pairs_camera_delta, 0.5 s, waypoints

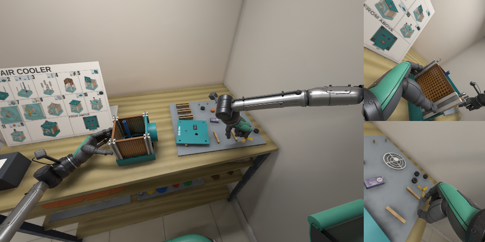R 224 63 629, -2 72 70, 94 -22 25, 13, tips 15 27 124, 15 67 126, 6 44 74, -10 40 66, -22 39 60. L -280 78 578, 98 -14 17, 22 69 -69, 96, tips 15 13 122, 21 -107 124, 4 -108 124, -13 -108 121, -28 -105 102. Base. Head -14 41. Camera 550, 1 -71 -70

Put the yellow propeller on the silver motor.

R: position x=+78 y=-8 z=+30 rotation rx=+0.4 ry=+0.5 rz=-0.4 grip=-1 thumb thumb_x=+0 thumb_y=-1 thumb_z=+0 index index_x=+0 index_y=+0 index_z=+0 middle middle_x=+0 middle_y=+0 middle_z=+0 ring ring_x=+0 ring_y=+0 ring_z=+0 little little_x=+0 little_y=+0 little_z=+0 | L: position x=+0 y=+0 z=+0 thumb thumb_x=+0 thumb_y=+0 thumb_z=+0 index index_x=+0 index_y=+0 index_z=+0 middle middle_x=+0 middle_y=-1 middle_z=+0 ring ring_x=+0 ring_y=+0 ring_z=+1 little little_x=+0 little_y=+0 little_z=+0 | base forward=+0 left=+0 turn_left=+0.0 | head pan=+0.1 tilt=+0.0
